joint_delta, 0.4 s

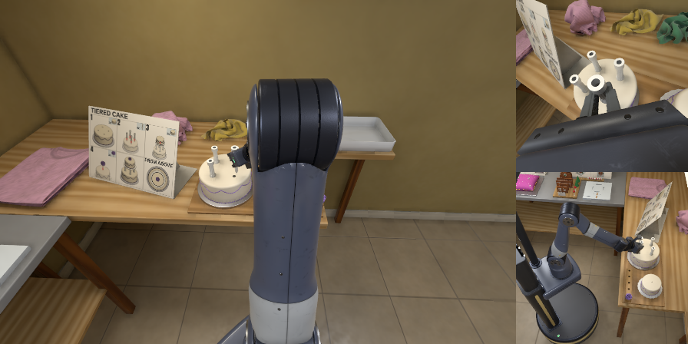R joints 39 24 100 -106 -30 -96, 536 -247 206, 79 -3 -61, -4 -100 0, 15. Torso joints 519. Base. Camera 5 99 693, 57 -48 -66, -64 -77 0

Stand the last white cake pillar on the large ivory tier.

R485521495536515471493 B500500500
